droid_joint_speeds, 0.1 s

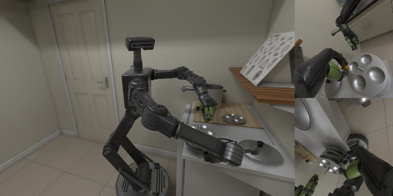R joints 80 72 -100 57 -34 95 -121, 417 -420 987, -13 99 -2, 5 -1 -100, 16, tips 15 31 124, 23 62 125, 6 63 125, -10 40 66, -21 39 60. L joints 94 -8 -91 74 84 -42 8, 436 -274 1051, 10 -16 -98, -20 96 -18, 13, tips 14 -32 124, 24 -59 125, 6 -63 125, -10 -43 56, -22 -42 51. Torso joints 451. Base. Camera 193 -1042 1450, -10 94 -34, 99 9 -4

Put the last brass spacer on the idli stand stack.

[0.00, -0.01, 0.00, -0.02, 0.00, 0.00, 0.00, 0.83, 0.000, 0.000, 0.000, 0.000, 0.000, 0.000, 0.000, 0.000, 0.000, 0.000, 0.000, 0.000, 0.000, 0.000, 0.000, 0.01, 0.03, -0.04, 0.35, -0.27, 0.04, 0.49, 1.00, 0.000, 0.000, 0.000, 0.000, 0.000, 0.000, 0.000, 0.000, 0.000, 0.000, 0.000, 0.000, 0.000, 0.000, 0.000, 0.000, 0.000, 0.000, 0.00]
